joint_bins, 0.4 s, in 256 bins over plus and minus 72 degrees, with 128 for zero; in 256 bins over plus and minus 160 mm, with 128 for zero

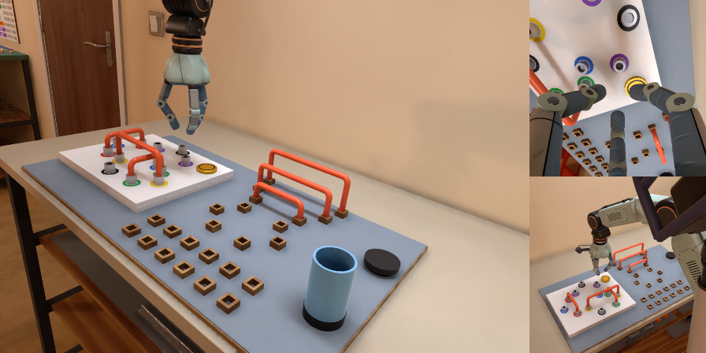R joints -12 29 84 -2 59 64, 533 112 130, 1 0 -100, 63 -78 0, 32, tips 0 -24 147, 21 12 146, -21 12 147. Torso joints 256. Base. Camera 51 -501 362, 72 57 -40, 65 -75 9

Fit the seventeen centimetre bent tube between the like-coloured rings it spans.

142 132 121 130 131 85 57 128 128 128 128 128 128 128 128 128 128 128 128 128
